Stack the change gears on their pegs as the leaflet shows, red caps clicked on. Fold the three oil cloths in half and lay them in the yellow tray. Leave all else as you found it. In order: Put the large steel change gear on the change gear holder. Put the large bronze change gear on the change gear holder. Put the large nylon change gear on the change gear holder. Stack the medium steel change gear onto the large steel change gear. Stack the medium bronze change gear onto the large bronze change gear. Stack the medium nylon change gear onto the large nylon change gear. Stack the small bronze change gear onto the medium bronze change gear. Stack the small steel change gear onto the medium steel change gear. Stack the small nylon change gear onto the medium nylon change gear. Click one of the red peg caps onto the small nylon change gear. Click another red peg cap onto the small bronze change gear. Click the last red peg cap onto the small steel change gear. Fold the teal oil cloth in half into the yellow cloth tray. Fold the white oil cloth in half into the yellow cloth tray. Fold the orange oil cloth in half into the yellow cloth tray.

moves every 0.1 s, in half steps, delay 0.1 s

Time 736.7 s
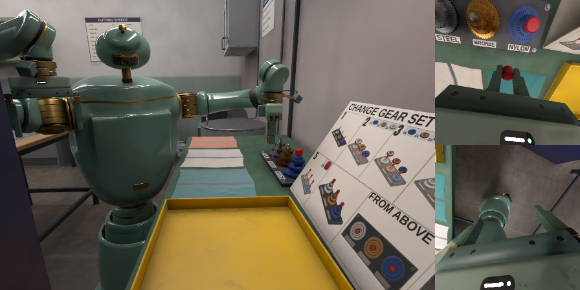C515 R397529390500600500419500441110e337506364 L545551447500600500495500400023e541519518

L566504565500488500500
L553510552502492498500
L541518539502496498500
L531522529
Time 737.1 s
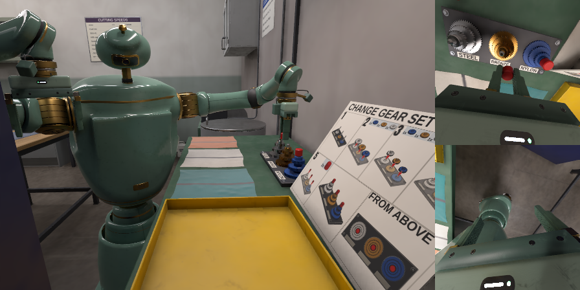C515 R397529390500600500419500441110e337506364 L558553459500600500503500400023e539521526

L518516519
hold
L500500500
hold
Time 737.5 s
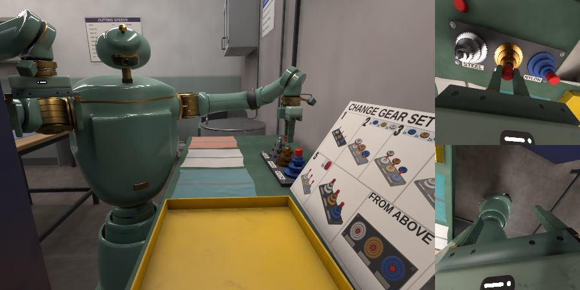C515 R397529390500600500419500441110e337506364 L562556462500600500504500400023e538522528

hold
hold
L498502500
L498506498
L498506498
